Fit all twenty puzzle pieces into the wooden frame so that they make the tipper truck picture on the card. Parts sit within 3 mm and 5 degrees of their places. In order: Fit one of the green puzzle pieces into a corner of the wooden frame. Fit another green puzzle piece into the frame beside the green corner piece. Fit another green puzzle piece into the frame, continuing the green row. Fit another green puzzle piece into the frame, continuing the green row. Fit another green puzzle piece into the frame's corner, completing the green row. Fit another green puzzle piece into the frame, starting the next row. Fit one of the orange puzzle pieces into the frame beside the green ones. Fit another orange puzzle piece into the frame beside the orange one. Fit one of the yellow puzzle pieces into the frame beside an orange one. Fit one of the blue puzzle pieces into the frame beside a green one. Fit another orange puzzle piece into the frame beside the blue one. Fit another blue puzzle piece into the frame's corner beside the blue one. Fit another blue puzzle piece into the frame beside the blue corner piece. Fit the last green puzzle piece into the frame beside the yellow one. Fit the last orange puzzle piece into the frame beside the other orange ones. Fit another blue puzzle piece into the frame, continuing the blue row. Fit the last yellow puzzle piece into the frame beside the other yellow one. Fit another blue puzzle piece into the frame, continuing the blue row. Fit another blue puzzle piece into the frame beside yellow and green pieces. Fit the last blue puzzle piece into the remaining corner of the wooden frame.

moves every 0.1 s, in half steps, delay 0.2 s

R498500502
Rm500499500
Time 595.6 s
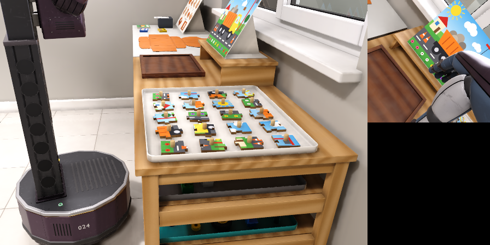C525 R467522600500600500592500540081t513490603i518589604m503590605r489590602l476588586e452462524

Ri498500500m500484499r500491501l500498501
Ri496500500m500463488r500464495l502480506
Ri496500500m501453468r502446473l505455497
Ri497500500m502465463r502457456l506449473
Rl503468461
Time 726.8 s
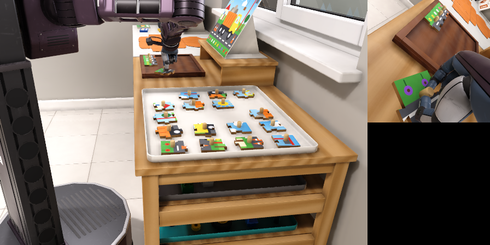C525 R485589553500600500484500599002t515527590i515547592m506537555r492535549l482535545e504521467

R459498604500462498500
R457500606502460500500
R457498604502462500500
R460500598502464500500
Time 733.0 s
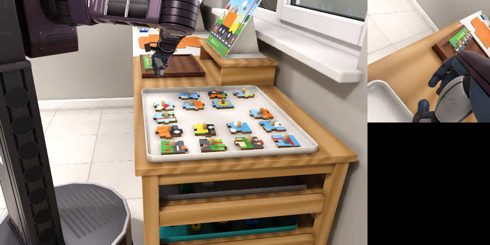C525 R480589527499600502462498593012t515522591i514557592m506536562r492534555l482532550e497523443

R519500385498514500500e398522393
R519502385498514500500e392528407
R517502385498514502500
R519500385498514502500
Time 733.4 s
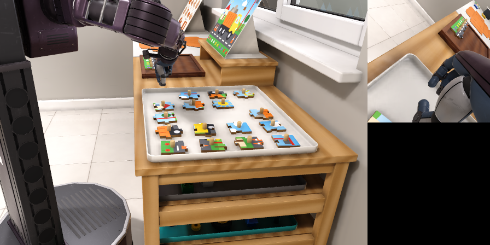C525 R484589504500600502472498596012t515522591i514557592m506536562r492534555l482532550e480526420

R519500385496514500500
R519502387496514500500e402514460
R519502387498514500500
R521502385498516500500
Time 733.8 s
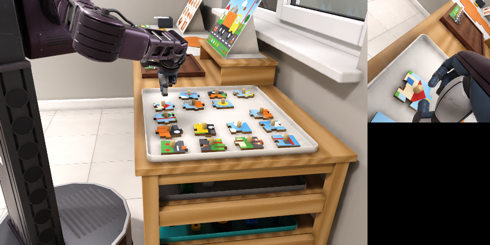C525 R488589480500600502482498598012t515522591i514557592m506536562r492534555l482532550e458530405

R521500385498514500500
R521500385498514500500
R521502387498514502500
R519504389498514502500e476478495
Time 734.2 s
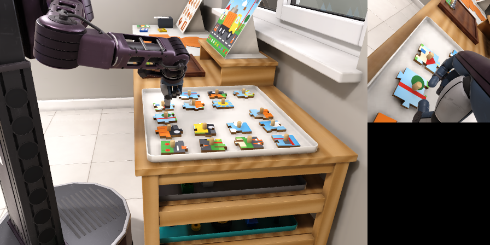C525 R492589458500600501492499600012t515522591i514557592m506536562r492534555l482532550e441532400

R518508397498512500500e492464496
R517514413498510500500e500474498
R514522433498510500500e510488501
R509526454e514492503
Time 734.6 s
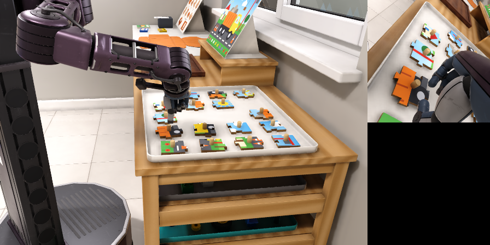C525 R495590435500600502502498600012t515522591i514557592m506536562r492534555l482532550e436529399

R503526476e514496501
R502516492e510502501
R502508498498502500500
R500498502
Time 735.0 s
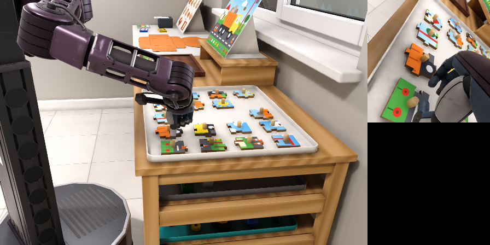C525 R497595425500600501506499600012t515522591i514557592m506536562r492534555l482532550e438527399

R498498502498500500500
hold
R500504504
R498512504498500500500
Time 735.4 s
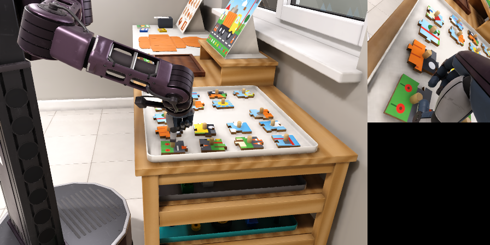C525 R497596424500600500507500600012t515522591i514557592m506536562r492534555l482532550e438527399

R496520504t500501499i501498499
R498526504t500504498i501495498m500500498r500500498l501501499
R500524502t500504500i501495500m499500500r499500500l501500501
R502516502i500496500m500500501
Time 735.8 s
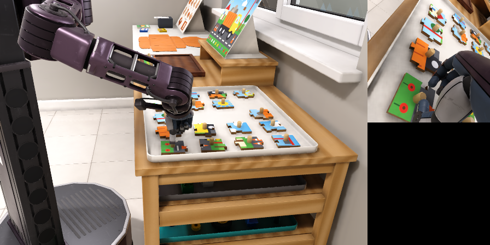C525 R497598424500600500506500600011t515522591i514556592m506536562r492534555l482532550e438528399

R500508502t500502501i500496501r500500501l500500501
Rt500502500i500495500
Rt500502500i501495500
Rt500498500i500499500
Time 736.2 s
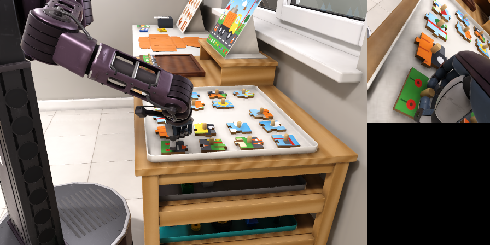C525 R497602424500600500506500600005t515526591i515551592m505536562r491533555l482532550e439529400

Rt500501498i500498498m500500499r500500499l500500499
Rt500503498i500497498m500500497r500500497l500500498
Rl501500498
R502498504t501504499i501496499m500500497l501500498
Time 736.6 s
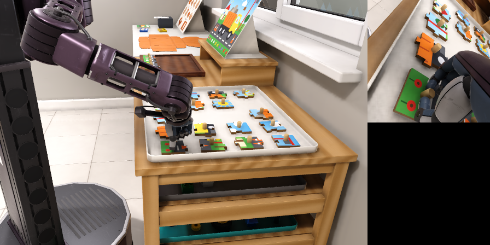C525 R497602424500600500506500600004t515526591i515548592m506536562r492534555l482533550e439529399

Rt501505499m500500497r500500498l501500498
Rr500500498l500500498
R500500504i500496498m500500497r500500498l500500498
Rr500500498
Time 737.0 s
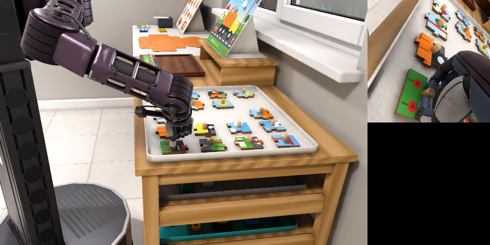C525 R497602425500600500506500600002t515527590i516548592m506536558r492533552l483533547e439529400

hold
R500496502m500501498r500501499l500501499
R500480502
R500462504
